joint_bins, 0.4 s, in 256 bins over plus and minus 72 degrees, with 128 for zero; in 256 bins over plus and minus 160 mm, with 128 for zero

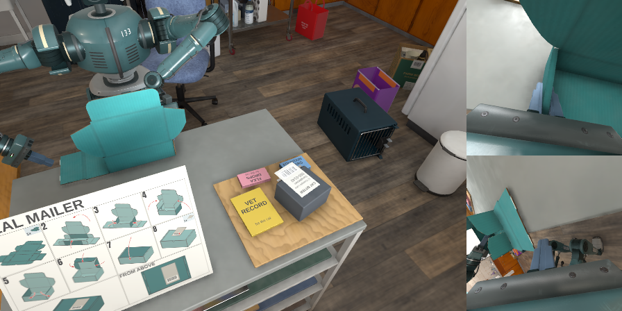R joints 84 87 -99 105 -50 58 -166, 402 -324 4, 16 68 -72, -18 -69 -70, 0. L joints 116 26 -126 121 -124 61 -75, 485 89 33, 62 -3 -78, -4 -100 0, 9. Torso joints 257. Base. Camera 1296 -28 757, -63 29 -72, 41 91 0

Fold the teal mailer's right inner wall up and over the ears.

128 124 130 134 126 122 136 2 128 128 128 128 128 128 128 0 128 128 128 128
